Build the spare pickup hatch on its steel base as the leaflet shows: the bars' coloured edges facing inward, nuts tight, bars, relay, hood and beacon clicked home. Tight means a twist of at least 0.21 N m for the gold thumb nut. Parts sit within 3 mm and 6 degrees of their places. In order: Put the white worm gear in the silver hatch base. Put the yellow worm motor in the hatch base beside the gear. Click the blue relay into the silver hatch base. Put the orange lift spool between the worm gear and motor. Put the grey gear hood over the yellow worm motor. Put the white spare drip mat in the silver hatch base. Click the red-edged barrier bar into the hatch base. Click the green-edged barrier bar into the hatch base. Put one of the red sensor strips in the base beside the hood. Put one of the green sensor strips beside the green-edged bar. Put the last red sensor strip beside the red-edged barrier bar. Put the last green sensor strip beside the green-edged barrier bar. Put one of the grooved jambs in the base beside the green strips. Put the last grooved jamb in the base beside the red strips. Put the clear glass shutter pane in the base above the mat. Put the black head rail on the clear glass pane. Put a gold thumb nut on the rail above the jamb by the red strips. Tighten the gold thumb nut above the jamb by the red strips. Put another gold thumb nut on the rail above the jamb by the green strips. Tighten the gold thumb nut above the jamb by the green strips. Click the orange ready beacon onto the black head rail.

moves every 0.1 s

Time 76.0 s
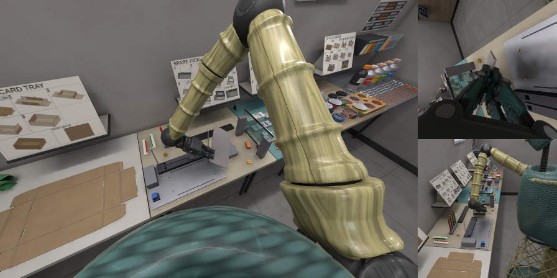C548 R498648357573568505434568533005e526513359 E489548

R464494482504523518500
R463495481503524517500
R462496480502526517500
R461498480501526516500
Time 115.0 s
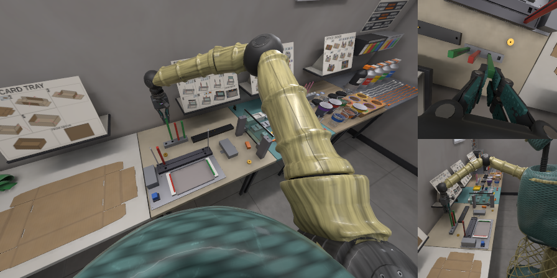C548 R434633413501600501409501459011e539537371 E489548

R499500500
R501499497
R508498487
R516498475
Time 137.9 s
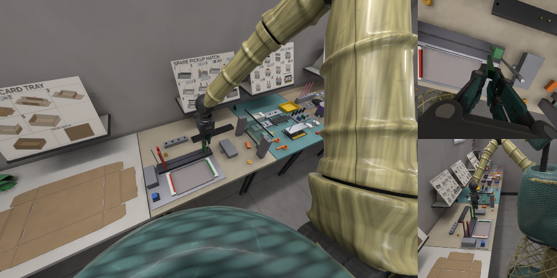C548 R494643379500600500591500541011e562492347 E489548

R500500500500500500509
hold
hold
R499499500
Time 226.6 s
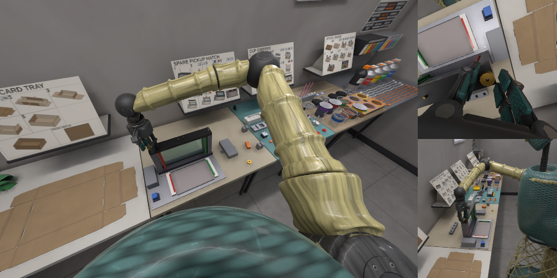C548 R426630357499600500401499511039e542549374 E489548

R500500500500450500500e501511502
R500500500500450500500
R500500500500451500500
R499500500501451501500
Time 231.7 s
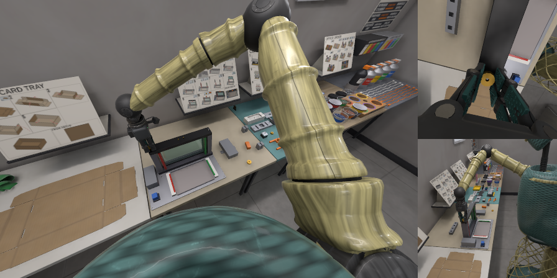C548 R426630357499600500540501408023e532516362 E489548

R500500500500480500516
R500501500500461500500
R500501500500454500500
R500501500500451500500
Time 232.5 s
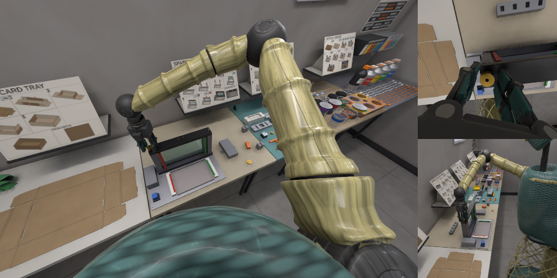C548 R426631358499600500599501511039e537530368 E489548

R500500500500450501500e507519507
R499499499501450501500
R500500499501449500500
R500500500501450500500
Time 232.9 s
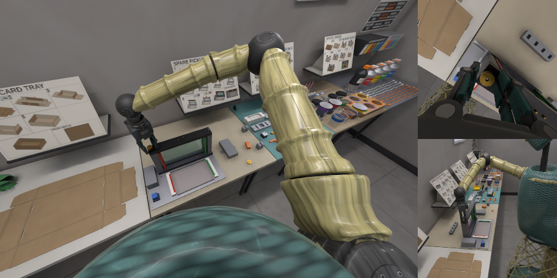C548 R426630357499600500563501578039e539536370 E489548

R499501500500451500500
R499500500500450500500
R500499500500449500500e503514504
R500500499501450500500
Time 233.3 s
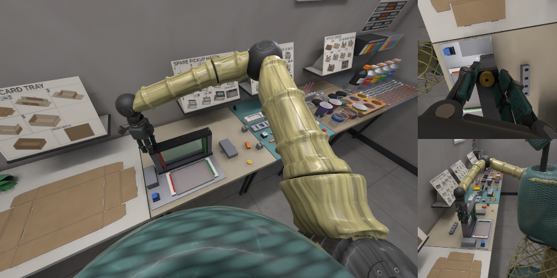C548 R426631357499600499491501600039e541542372 E489548

R500500500501451501500
R500500500500450500500
R500500499500450500500
R499500499501449500500e502513503
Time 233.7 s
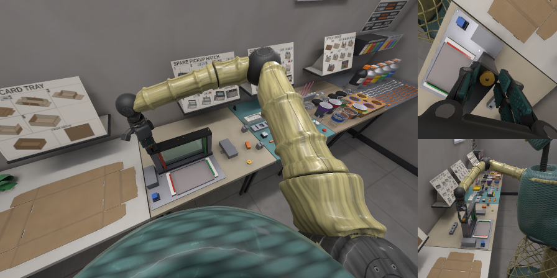C548 R426631358499600499432500573039e542547373 E489548

R500500500501450500500
R500500500500450500500
R500500500500450500500
R500500499501450500500
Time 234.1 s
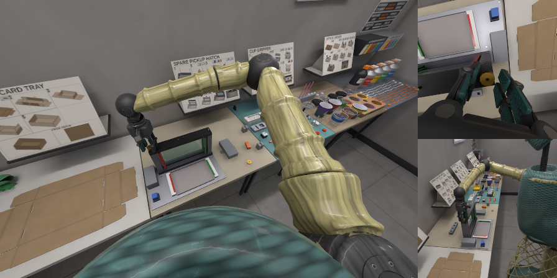C548 R426631357499600499400499495039e543551374 E489548

R500500499501451500500
R500500500501450500500e503510502
R499500501500450500500
R499500500500450500500
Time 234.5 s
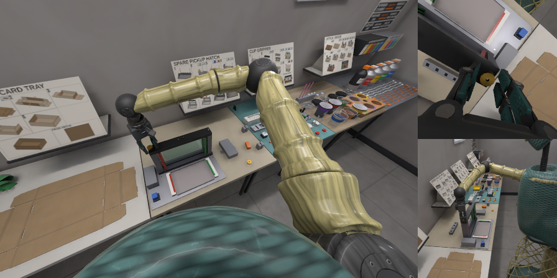C548 R426631358499600500432499427039e543555375 E489548

R500500499501458500500
R500500499501478500500
R500499500500494500500
hold
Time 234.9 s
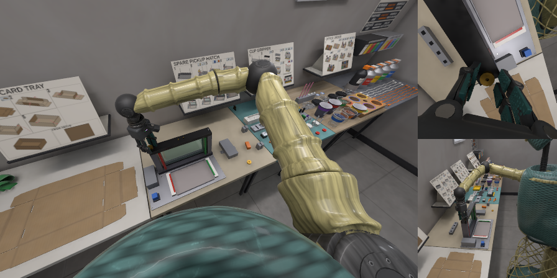C548 R426631357500600500465500406039e543556375 E489548

R500500500
R500500500500508500477
R500500500500528500500
R500500500500545500500e499496499
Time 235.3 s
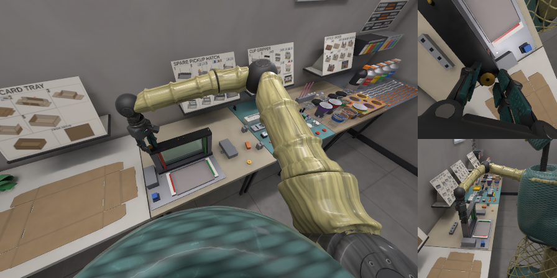C548 R426631358499600500448500415027e543555375 E489548

R500500499499551500500
R500500500499551500500
R500500500499551500500
R500500500500551500500e499494499
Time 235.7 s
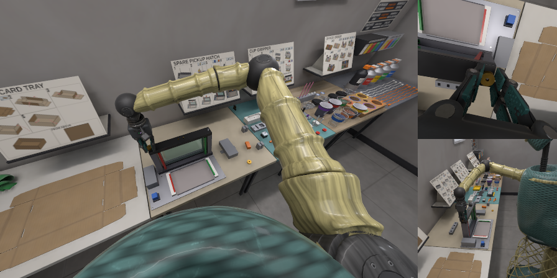C548 R426630357499600500406499467023e543551374 E489548

R500500500500551500490
R500501500499551500500
R500501500499551500500
R500501500499551500500
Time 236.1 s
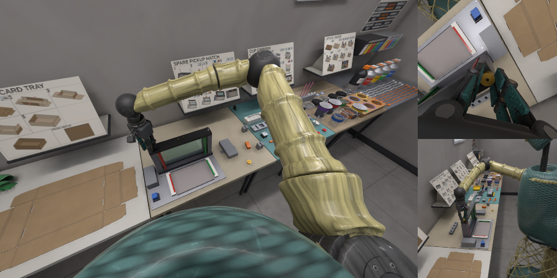C548 R426630358499600500415499552023e542548374 E489548

R500501500499552500500e498492498
R500501500499551499500
R500501500499551499500
R500501500499552500500e497492498
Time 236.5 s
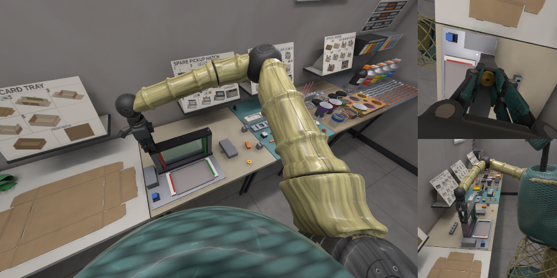C548 R426630357499600500477500597023e541543373 E489548

R500501500499551500500
R500501500499551500500
R500501500499552500500
R500501500499551500500
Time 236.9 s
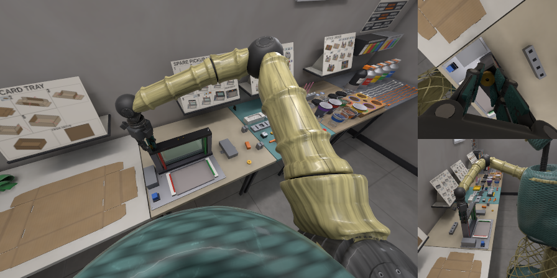C548 R426631357499600501553500585023e540538371 E489548

R500501500499551500500
R500501500499551500500e496489496
R500501500499552500500
R500501500499547500500
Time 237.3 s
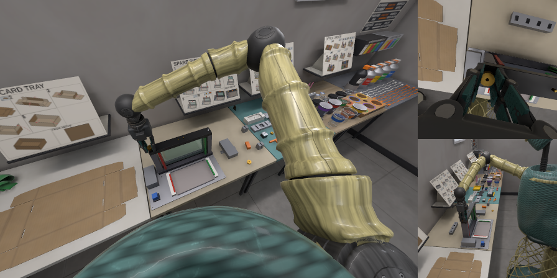C548 R426631357499600501597500524023e538532369 E489548

R500500500500493500500
hold
hold
hold
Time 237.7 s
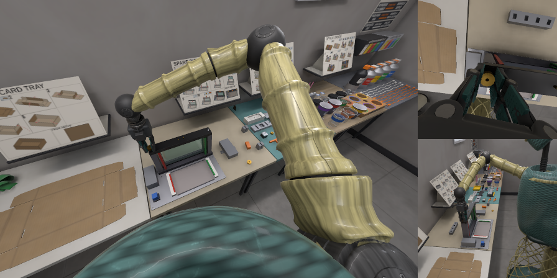C548 R426631357499600500596500528023e538532369 E489548

hold
R500500500500499500517
hold
hold
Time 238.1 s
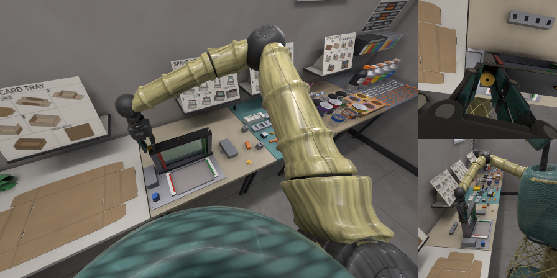C548 R426631357500600500596500529037e538532369 E489548

hold
R500498500
R506489500
R514478501
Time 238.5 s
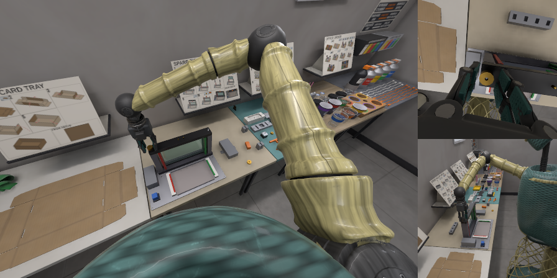C548 R427629357500600500596500529040e540531369 E489548

R533480503500499500500
R552489505
R561497506500499500500e560497497
R562500506500498500500e562501495
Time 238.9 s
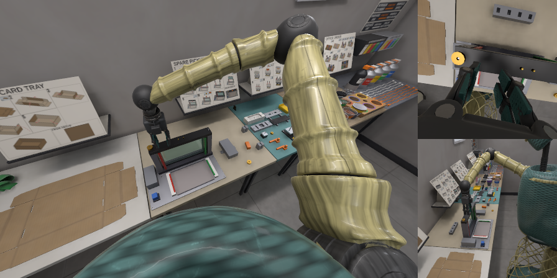C548 R446623359499600501595501531040e560526367 E489548

R561502505e562502492
R561503505500499499504e561503489
R562504505500498499500e561506486
R562505506499498499500e561507483
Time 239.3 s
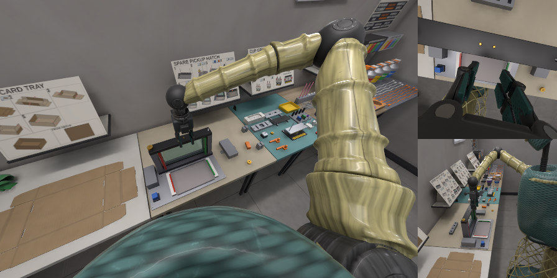C548 R474624362499600501594501533044e588528363 E489548

R562507506499498499500e560509480
R561508505e560512477
R561510505500498499500e559514474
R561512506e557516471
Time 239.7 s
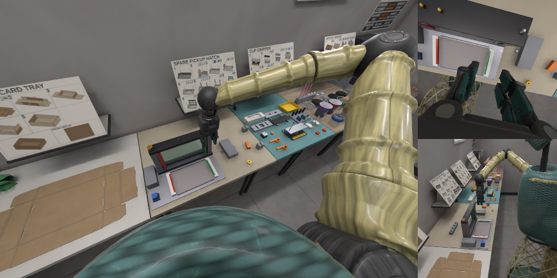C548 R497627364499600500594501535044e615533352 E489548

R560514506500498499500e554518469
R559516505e552520467
R558519506500498499500e549521465
R557523505e543524465
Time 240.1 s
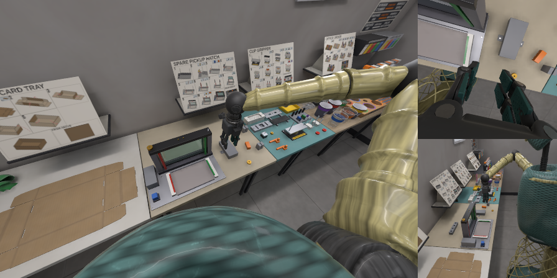C548 R524634366498600500593501538044e639542337 E489548

R555529505500498498500e540527466
R552534505
R546539505500499499500
R540544504
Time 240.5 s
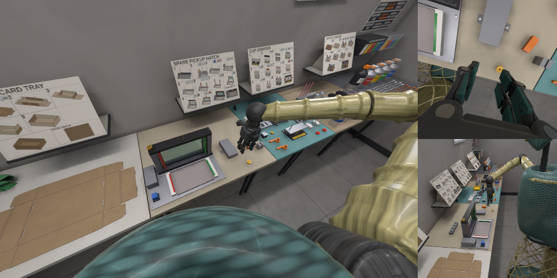C548 R550649369499600500591501540044e654554323 E489548

R532551503501498499500
R524554502
R514547501
R506535501500499500500e497513506
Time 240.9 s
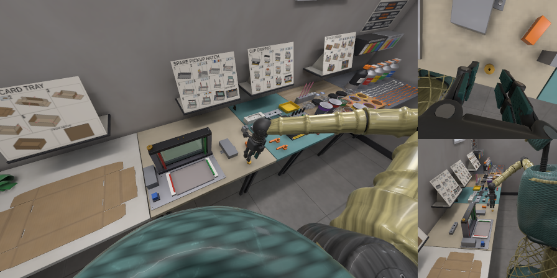C548 R561671369500600500591500542044e657562321 E489548

R501519500
R500506499
hold
hold
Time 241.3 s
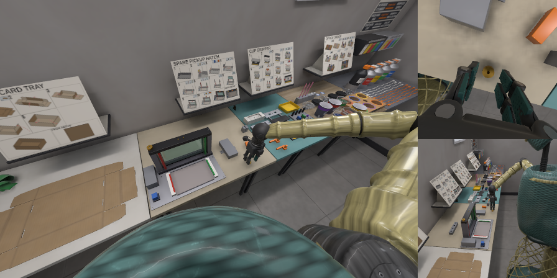C548 R561676369500600500590500543044e657564322 E489548

hold
hold
R499499500
R498499500
hold
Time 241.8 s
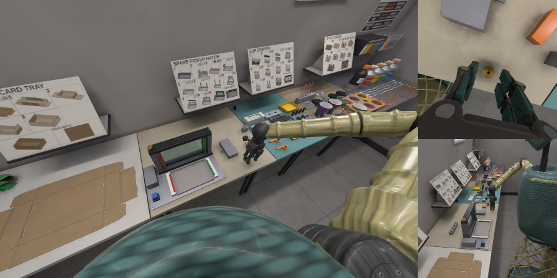C548 R561676370500600500590500543044e657564322 E489548

hold
hold
R500508501500501500500
R501516501
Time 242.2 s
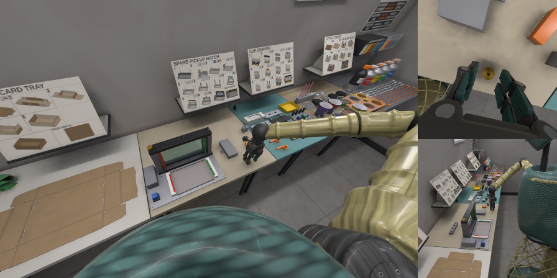C548 R561679370500600500591500542044e656564323 E489548

R501518501
R500515500
R499509500
hold
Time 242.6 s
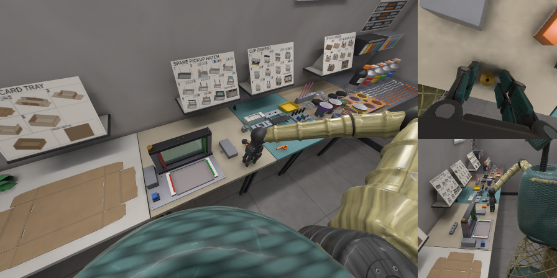C548 R561684370500600500591500542044e654566325 E489548

hold
R500499499500501500472
hold
hold
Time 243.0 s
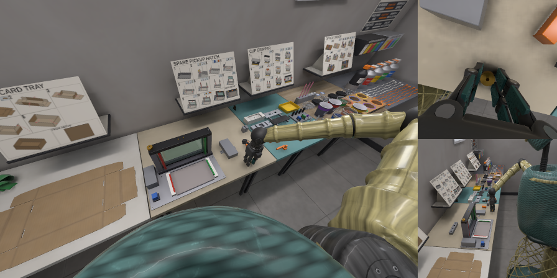C548 R562684370500600500591500541024e655566325 E489548

hold
R499499500
R499492500
R500485500
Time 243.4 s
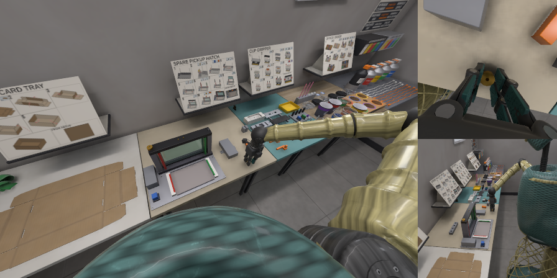C548 R562682370500600500591500541024e655565324 E489548

R500482499
R499484499
R499491500
hold
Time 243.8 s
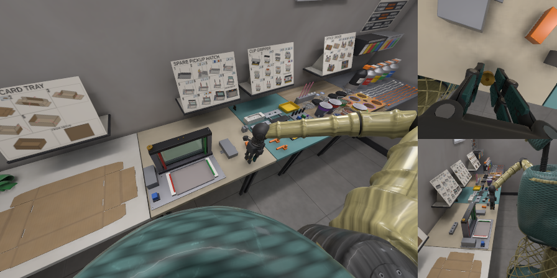C548 R562677370500600500591500541024e657563322 E489548

hold
hold
R499483500
R497466500
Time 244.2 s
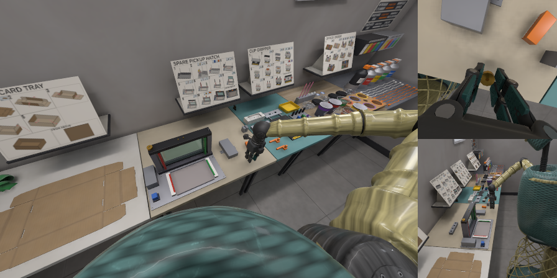C548 R561672370499600500591500541024e657563321 E489548

R493452501e506489490
R487444502500500499500e501485496
R479443505e493479506
R472446507e485476515
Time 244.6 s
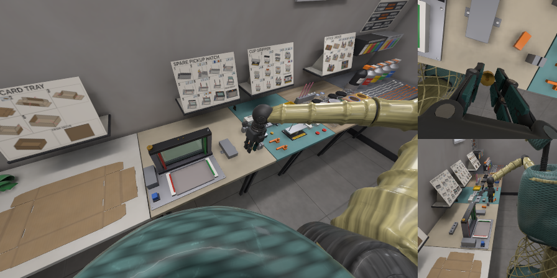C548 R556651372500600501591500541024e657556319 E489548

R464452509
R457458511
R450465513
R446472514
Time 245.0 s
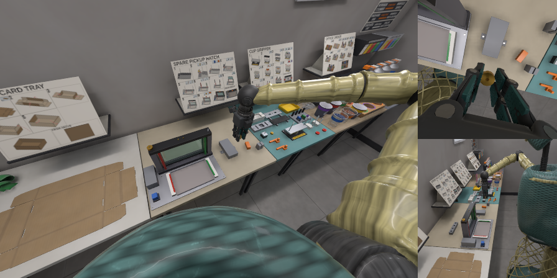C548 R535631377500600500591499541024e644544332 E489548

R443479514500499500500e453479538
R442484515
R442490515
R444494515
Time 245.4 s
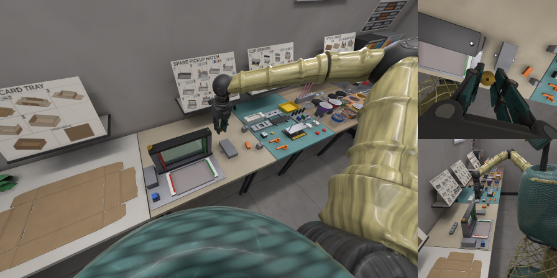C548 R510625384501600500591499542024e622534348 E489548

R453498512
R467501508
R484501504
hold
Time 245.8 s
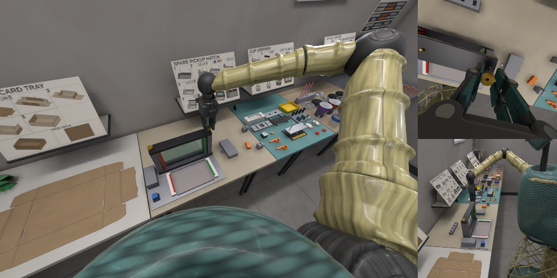C548 R498625387501600500591499542024e608532356 E489548

hold
hold
hold
R499500501
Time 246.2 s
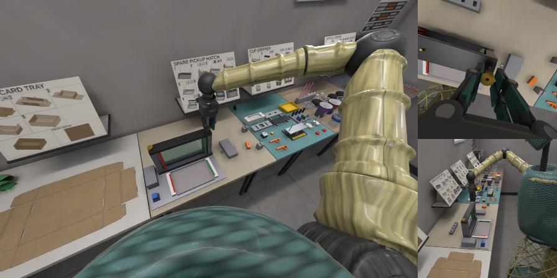C548 R498625387500600500591500542024e608532356 E489548

R499501503e499504502
R499501504
R499502504
R498502504
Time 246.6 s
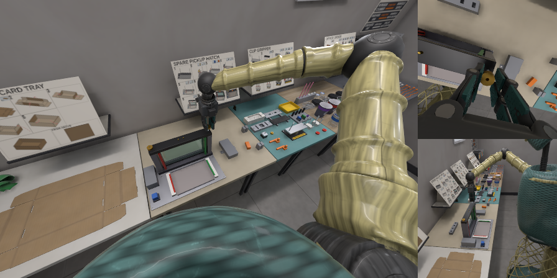C548 R497626389500600500591500542024e607533356 E489548

R498501504
R498502503
R499504501
R500505500
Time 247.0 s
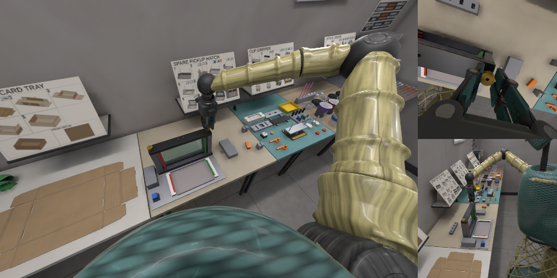C548 R497627390500600500591499542024e606534357 E489548

R500505500
R500505500
R500505500
R499505500
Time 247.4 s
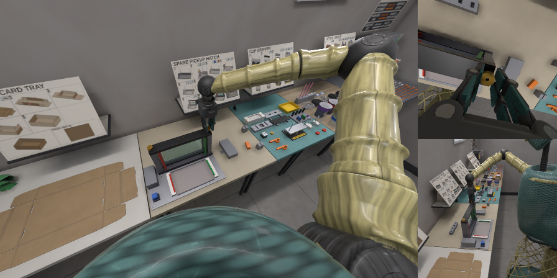C548 R497629390500600500591499542024e606535358 E489548

R499506499
R500500500
hold
hold
hold
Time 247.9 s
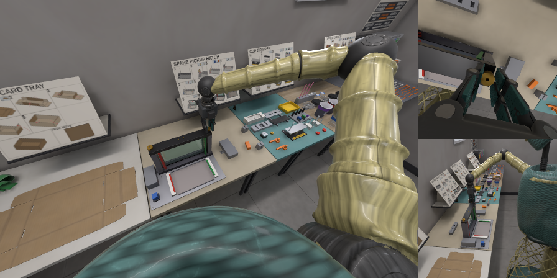C548 R497630390501600500591499542024e606535358 E489548

R499500500
hold
R499500500500501500500
R499500500500517500500
R499500500500537500500
R499500500500548500500
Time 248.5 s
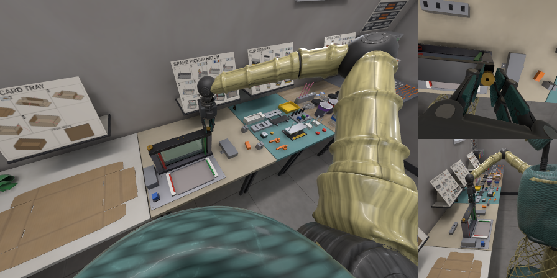C548 R497630390501600500597499524024e605533358 E489548

R499500500500550500500e496492499
R499500500500550500500
R500500500500549500500
R499500500500550500500
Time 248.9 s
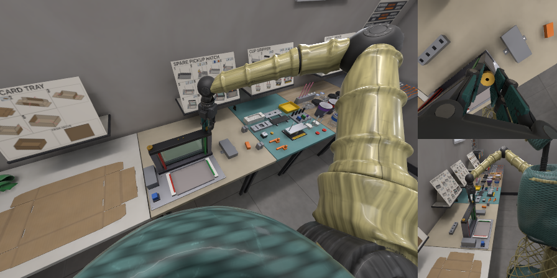C548 R497630390501600500582499443024e603529357 E489548

R499500500500552500500e495490498
R500500500500552500500
R500500500500552500500
R500500500500540499500
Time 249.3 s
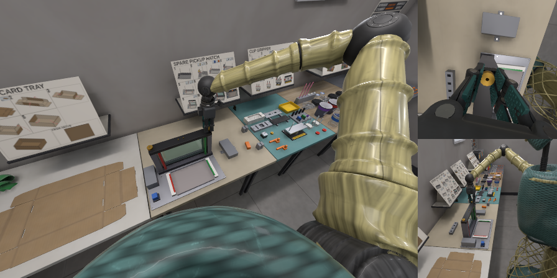C548 R497630390500600499517499401024e601523356 E489548

R499500500500519499500
hold
hold
R500500500500479500515e505509502
